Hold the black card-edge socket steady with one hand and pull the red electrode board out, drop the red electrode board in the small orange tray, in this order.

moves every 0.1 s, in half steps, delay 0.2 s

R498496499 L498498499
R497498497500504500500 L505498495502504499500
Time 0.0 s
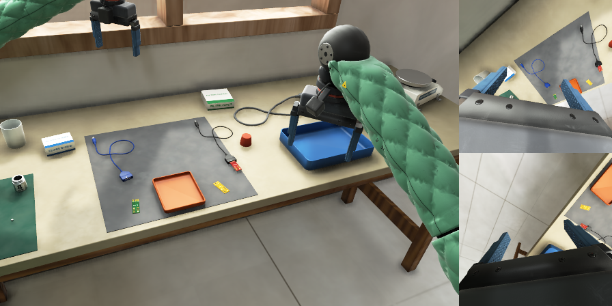C537 R553616416500600500407500538110e596615311 L428609513500600500593500462110e327606459

R493500504500508500500e495494514 L509502496502508499500e511494501
R484506519498516501500e493482522 L520508499503516497500e517484502
R480510526496526501494e492472525 L532514496503526497495e521478501
R476514529495534503500e491466527 L543520491505534497500e523474500
R476516529495536503489e490458525 L551520489507536496491e525474500
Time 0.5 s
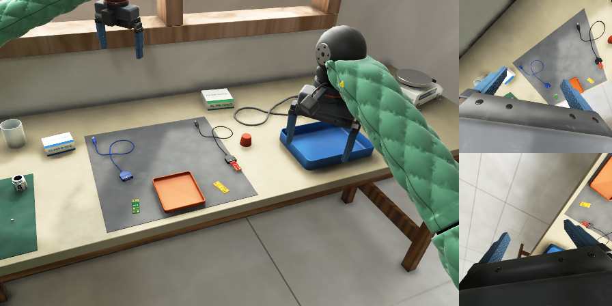C537 R551618418499600499411500546110e596613311 L432610512501600502589500454110e327604458

R475516529497538503500e488454524 L553520488507538494500e530490505
R475516529497538503495e486460526 L551522489507538494496e533512508
R473516532497538505500e486478535 L551524491506538492500e538524511
R474518534497538505494 L553524490504538493495e537524509
R474520534497538505500 L555522488504538493500
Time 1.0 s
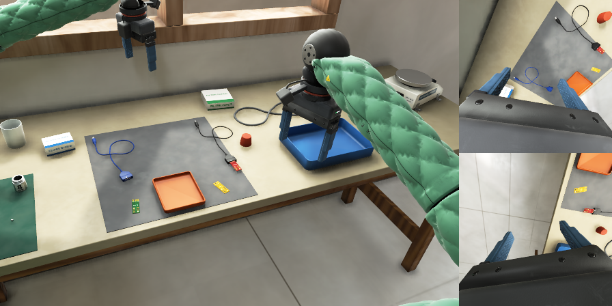C537 R546623426495600495431500572094e594601315 L446617510505600506569501428097e331599458

R475520531497538505495 L552522486504538493496
R473520530499538504500 L552524486504540493500
R473518532499538504495 L550524487504538493495
R473518532499538504500 L552524486504538493500
R474520534500538506494 L550524487502538491496
